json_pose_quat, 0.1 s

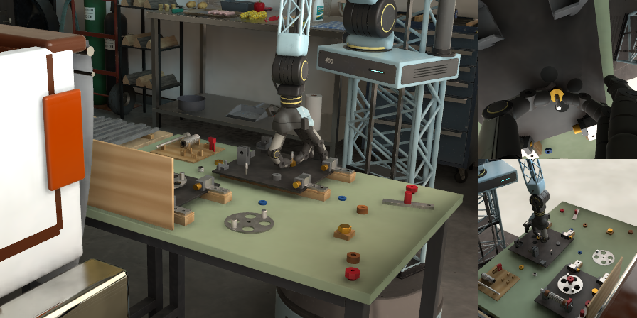R 511 154 33, -10 -1 -100, -99 3 10, 19, tips 0 -23 158, 30 94 176, 0 19 160, -30 95 176. Base. Camera 1804 1549 674, -59 -75 -32, -79 61 2
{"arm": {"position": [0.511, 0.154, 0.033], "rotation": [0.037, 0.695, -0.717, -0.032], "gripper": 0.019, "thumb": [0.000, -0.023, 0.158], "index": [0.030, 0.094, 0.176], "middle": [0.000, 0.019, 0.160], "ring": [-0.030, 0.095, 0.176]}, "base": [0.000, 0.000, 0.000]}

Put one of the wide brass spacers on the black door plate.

{"arm": {"position": [0.512, 0.154, 0.033], "rotation": [0.036, 0.695, -0.718, -0.029], "gripper": 0.004, "thumb": [0.000, -0.021, 0.157], "middle": [0.000, 0.014, 0.158], "ring": [-0.030, 0.094, 0.177]}}
